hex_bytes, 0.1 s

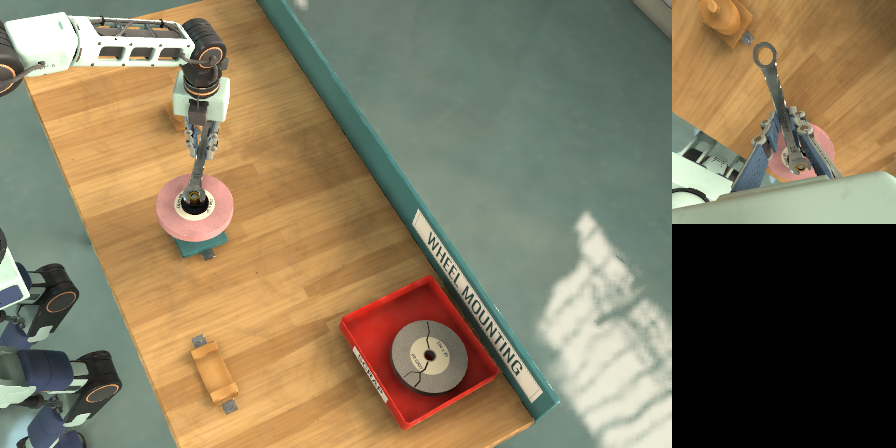R -120 1183 925, -2 100 0, 100 2 -7, 18. Camera 1324, 11 83 54, 99 -13 0

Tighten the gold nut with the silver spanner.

7FA8637FE7FB7FC8C8FF6
